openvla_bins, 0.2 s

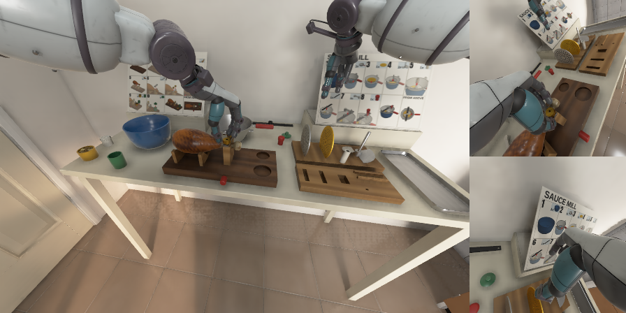R 369 -249 591, 1 81 59, 77 -38 51, 59, tips 21 4 153, 21 112 155, 9 54 93. L -28 -70 493, 1 81 59, -68 44 -59, 34, tips 21 -30 154, 33 -85 154, 9 -85 155. Base. Head 0 36. Camera 393, 0 -80 -59

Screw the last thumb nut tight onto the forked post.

128 128 128 128 128 128 126 128 128 128 128 128 128 128 128 128 129 128 128 128 91 100 74 128 128 128 128 128 128 128 128 128 128 128 128 128 128
